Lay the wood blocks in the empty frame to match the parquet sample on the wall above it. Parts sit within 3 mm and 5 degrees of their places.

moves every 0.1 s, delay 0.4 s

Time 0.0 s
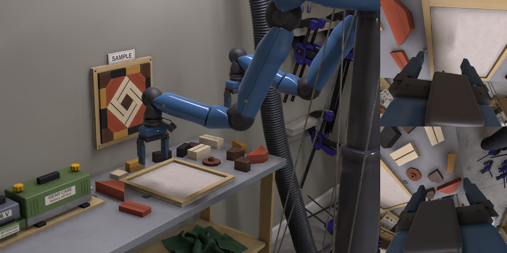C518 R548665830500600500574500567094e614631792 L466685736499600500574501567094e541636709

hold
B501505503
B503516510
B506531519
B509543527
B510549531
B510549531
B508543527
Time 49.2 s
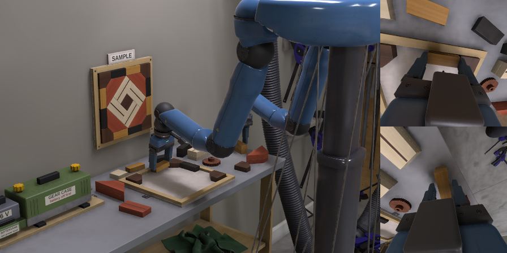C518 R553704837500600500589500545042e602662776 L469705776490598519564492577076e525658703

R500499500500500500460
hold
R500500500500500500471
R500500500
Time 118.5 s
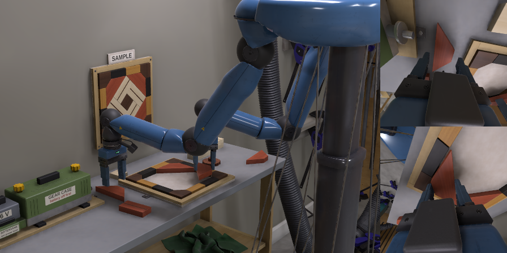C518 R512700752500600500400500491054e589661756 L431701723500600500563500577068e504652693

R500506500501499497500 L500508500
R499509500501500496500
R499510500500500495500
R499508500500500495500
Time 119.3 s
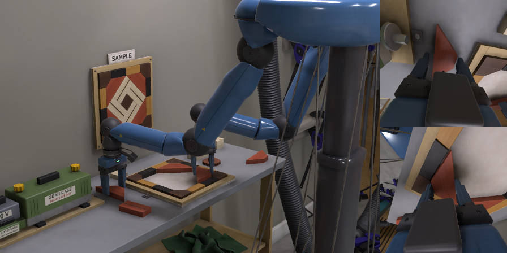C518 R511704751506600501401506490054e586660755 L431709723500600500564500577068e505652692

R500500500500500500505 L501500500500500500460
L500500500500500500460
hold
L500499499500500500460
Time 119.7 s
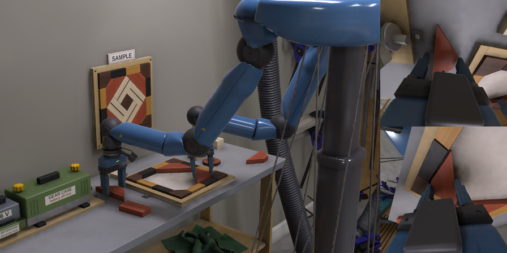C518 R511706751510600501401510490054e584659755 L431709723500600500564500577068e505652692

L500499499500500500490
R502500500 L500498500500500500490
R505500500 L501492501500499500490
R508499501 L502485501500497500500
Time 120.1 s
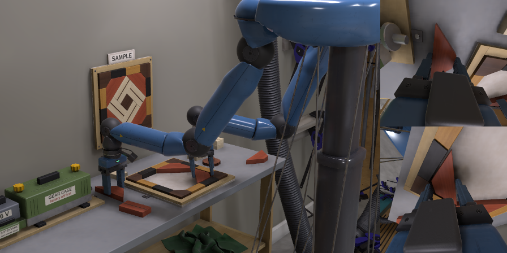C518 R511706751510600501401510490059e584659755 L431709723500600500564500577054e505652692

R506499501 L503477502500491500500
R503500500 L505471504500485500500
R500499499 L507475506500482500500
R498497500 L509483507499481500500
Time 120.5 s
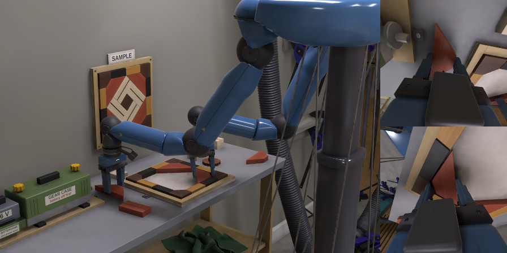C518 R512706751510600501401510490059e585659755 L431707723500600500563500578054e505652692

R499491501500501501500 L509491507499481500500
R503487503500502503500 L509496507500481500500
R511484511500505505500 L509499507500481500500
R521484521500509506509 L510500508500481500500
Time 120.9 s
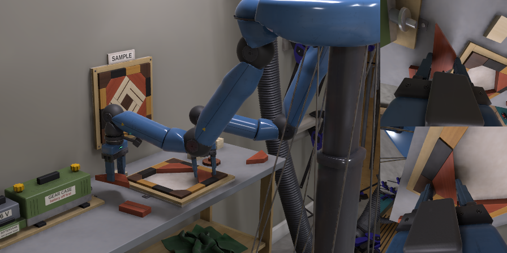C518 R513706751510600502401510490059e586660755 L433697724500600501547500588054e505653693

R530490529500510505500 L510500508500481500500
R535497534500510503500 L510499507500481500500
R537500535500510502500 L509499507500481500500
R537500535500511501500 L509500507500481500500
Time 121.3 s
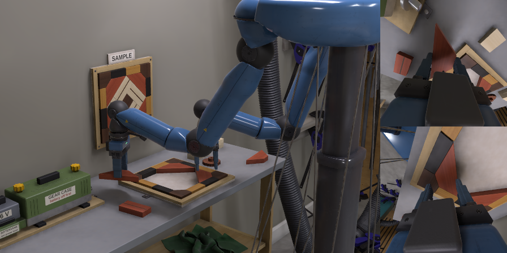C518 R516700755504600501400504496059e589661756 L437695728499600500516500599054e507653694

R537500535500511500500 L509500507500481500500
R537500535501510500500 L509500507500481500500
R538500536501510500500 L509500507500482500500
R538500536500511499500 L509499507500481500500
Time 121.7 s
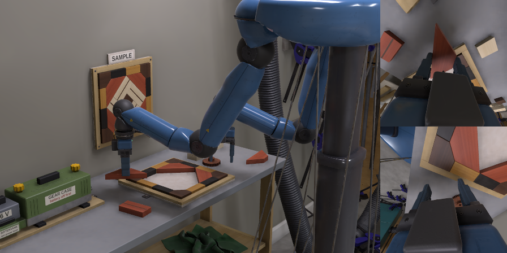C518 R531698770499600500401499512068e605664758 L442695731499600500486500599054e510654694

R538500536500511499500 L509499507500481500500
R537500536501510499500 L509500507500481500500
R536500535501510499500 L509500507500481500500
R534501533501510499500 L509499507500481500500
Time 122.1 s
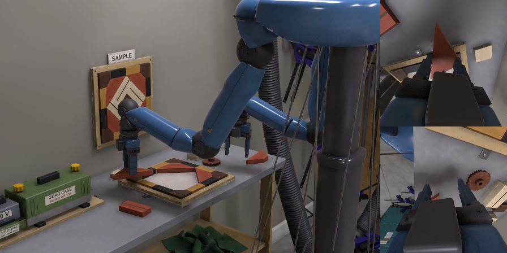C518 R547698785499600500404499528068e617665757 L446695734499600500459500591054e512655695

R529504527500510499500 L509500507500481500500
R522507521500509499500 L509500507500481500500
R513507513500506499500 L508500507500481500500
R506505506 L508499507500481500500
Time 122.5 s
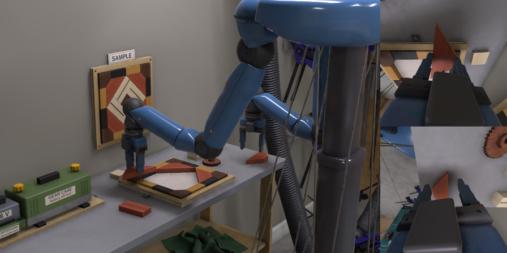C518 R562698799499600500409499541068e622665753 L449695737499600500437500577054e514656696

R502502502501501500500 L509499507500481500500
R500501501 L509500507500481500500
R500500500 L509500507500481500500
L509500507500481500500
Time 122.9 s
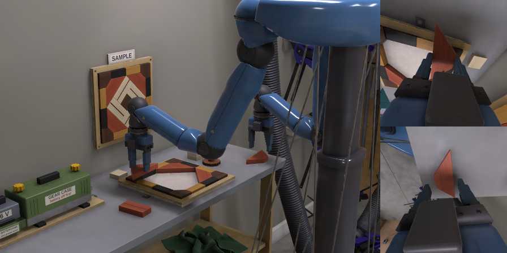C518 R571700808500600500415500552068e622665751 L453695740499600500417499556054e516657696

L509501507500481500500
L508504507500482500500
L507507505500483500500
L505509504500485500500
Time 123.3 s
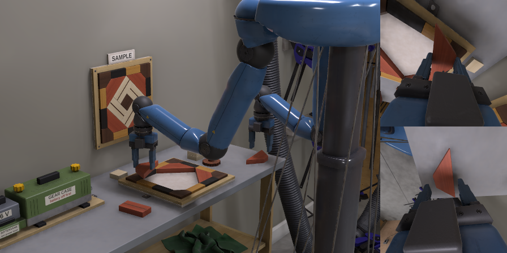C518 R572701809500600501415500553068e622665751 L457695743499600500404499529054e518657697

L503508502500489500500
L502505501500494500500
hold
hold
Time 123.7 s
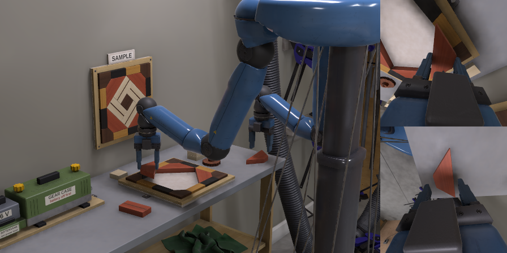C518 R572701809500600501415500553068e622665751 L460698746499600500400499499054e520658697

hold
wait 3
L500500500
hold
hold
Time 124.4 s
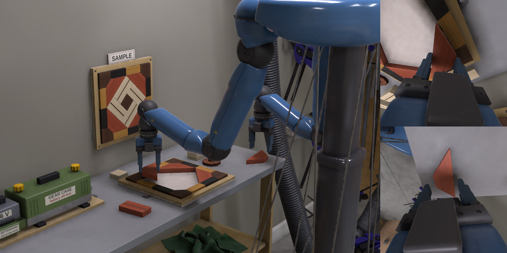C518 R572701809500600501415500553068e622665751 L461700747499600500400499491054e521658697

hold
R500505500 L501501499
R500510500 L502502499500499500500
R500514500499500500500 L502502499
R500515501 L502502499
R500512501 L502504499500500501500
R500508500 L501507500500500502500
L501509500500500505500
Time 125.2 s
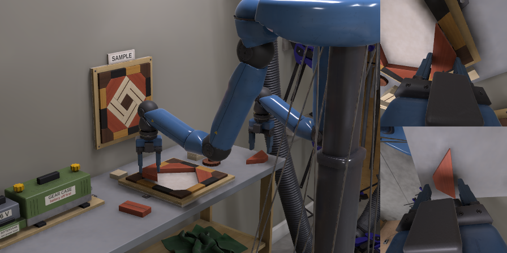C518 R572703809500600500415500553068e623665751 L461700747499600500400499490054e521658697

L501509500500500507500
L501508500500500506500
L501506500499500504500
R500500500 L500503500500500502500
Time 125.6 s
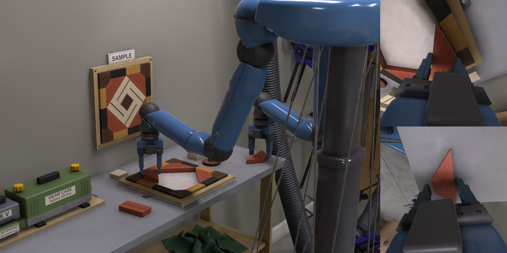C518 R572709809500600500415500553068e623665750 L462703747498600500401498490054e522659696

L500500500500500501500
hold
R500500500500500500460 L500500500500500500510
R500500500500500500460 L500500500500500500505
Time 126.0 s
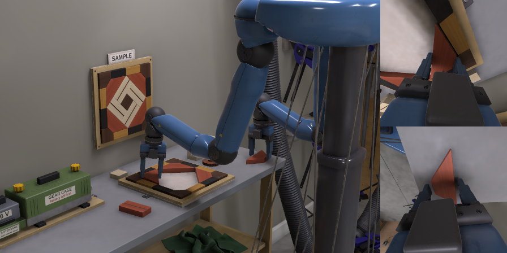C518 R572709809500600500415500553068e623665750 L462706747490599499401490490054e526660694

R500499500500500500460
hold
R500500500500500500460
R500500500500500500490
